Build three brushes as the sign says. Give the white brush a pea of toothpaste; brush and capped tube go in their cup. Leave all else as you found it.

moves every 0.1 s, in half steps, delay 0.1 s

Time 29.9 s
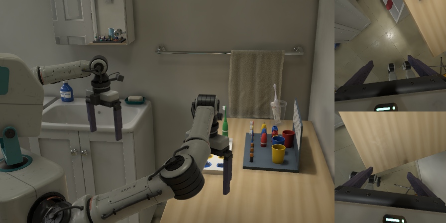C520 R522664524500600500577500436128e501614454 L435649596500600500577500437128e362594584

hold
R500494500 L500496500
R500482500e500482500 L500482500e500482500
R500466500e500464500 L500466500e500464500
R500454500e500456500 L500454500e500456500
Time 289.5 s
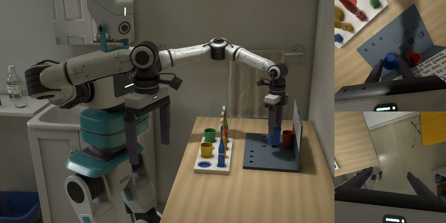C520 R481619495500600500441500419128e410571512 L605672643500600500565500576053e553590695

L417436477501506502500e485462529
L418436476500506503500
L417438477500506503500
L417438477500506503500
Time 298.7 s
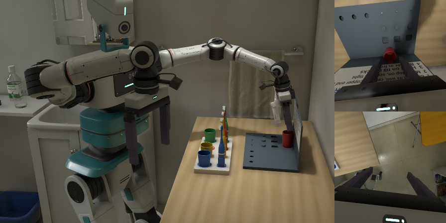C520 R481619495500600500441500419128e410570512 L628675660520598497517500598066e552593701

L502552499500498500500
L503542500
L500524500
hold
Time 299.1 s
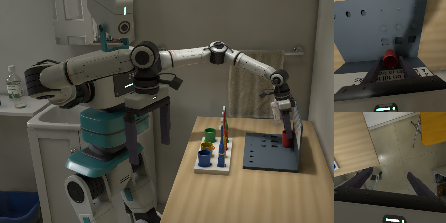C520 R481619495500600500441500419128e410570512 L628686660520598497516500599066e553598699

hold
L500500503500500500485
hold
L500500500
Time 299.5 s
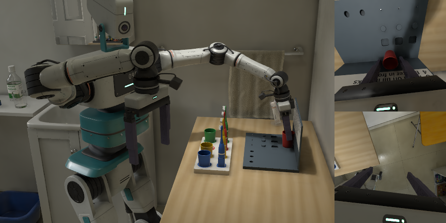C520 R481619495500600500441500419128e410570512 L628687660521598497516500599066e553598699

hold
hold
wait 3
L500470500
L500438500
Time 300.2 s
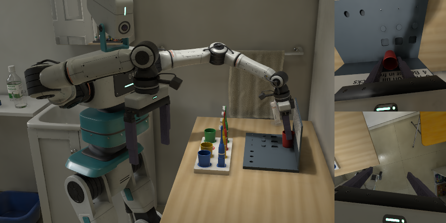C520 R481619495500600500441500419128e410570512 L628687660520598497516500599053e553598699

L500414500
L500400500e491458511
L499394498e491454505
L500394500e492458499
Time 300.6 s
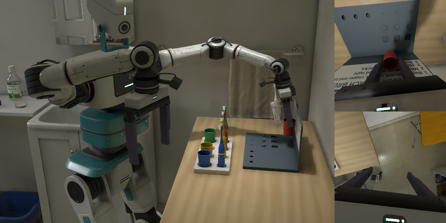C520 R481619495500600500441500419128e410571512 L628669660521598497516500599053e551591702

L500394500e492458494
L499394498
L500394500
L499394498
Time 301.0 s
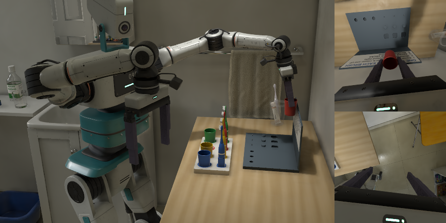C520 R481619495500600500441500419128e410571512 L628645660521598497516500599053e550581701

L486400499500498500500
L470412499500492500500
L440450501501482502500
L411490501500476503500
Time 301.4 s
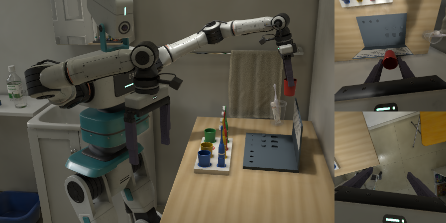C520 R481619495500600500441500419128e410570512 L625623660521598497514500599053e547573699

L398510501500474503500
L394516500500472503500
L392518498500472503500e475508554
L391518499500472503500
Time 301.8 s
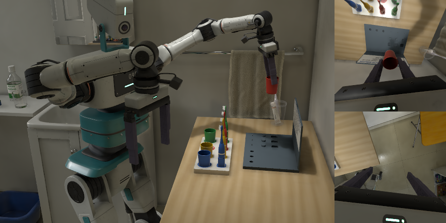C520 R481619495500600500441500419128e410571512 L604623660520598501494500600053e542574714

L391518499500472503500
L391518499500472503500
L392518498500470503500
L392518498500470503500
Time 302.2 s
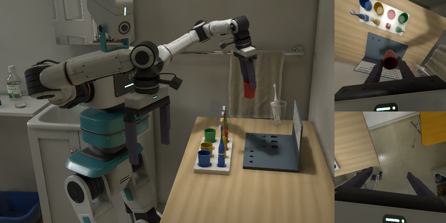C520 R481619495500600500441500419128e410571512 L580626660520598505473500596053e537577724

L391518499500472503500e489498512
L391520499501472504500
L398532498500474503500
L408550498500476503500
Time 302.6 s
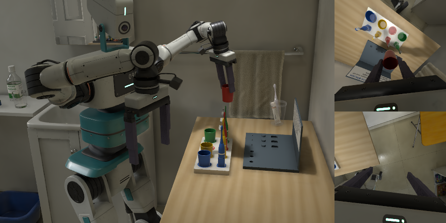C520 R481619495500600500441500419128e410571512 L556630660518598510453500588053e535577727

L433574500500482503500
L462596499500490503500
L477606498500494503500
L486608499e518538493
